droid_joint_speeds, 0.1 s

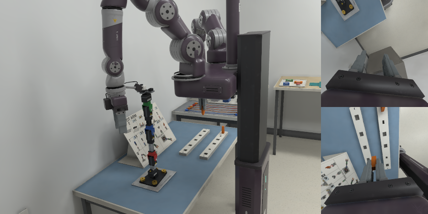R joints 49 49 41 97 4 -7 -143, 244 -404 253, 0 -1 -100, -100 0 0, 13. L joints 52 35 3 135 2 8 -3, 235 412 427, 0 -1 -100, -78 62 0, 48. Torso joints 956. Base. Camera -364 1106 762, 50 -82 -29, -86 -50 -8

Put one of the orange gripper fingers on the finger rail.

[-0.63, -0.58, 0.05, 0.53, -0.06, 0.00, 0.69, 1.00, 0.00, 0.00, 0.00, 0.00, 0.00, 0.00, 0.00, 0.49, 0.000, 0.000, 0.000, 0.00]
